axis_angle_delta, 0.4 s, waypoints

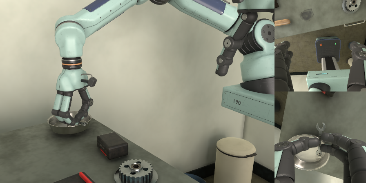R 721 -358 58, 0 -2 -100, 87 50 -1, 1, tips 0 -13 159, 15 10 160, -15 10 160. L 504 128 281, 0 0 -100, 0 -100 0, 152, tips 0 92 177, 15 -91 178, -15 -91 178. Camera 942 446 387, -47 -84 -27, -87 49 0

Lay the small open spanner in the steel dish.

right position: 0.5 -1.7 -0.1; rotation: 0.03 0.00 -1.00 8.1; gripper: 0.0; thumb: 0.0 0.3 -0.2; index: 0.0 -0.2 -0.1; middle: 0.0 -0.2 -0.1
left position: 0.0 0.0 0.0
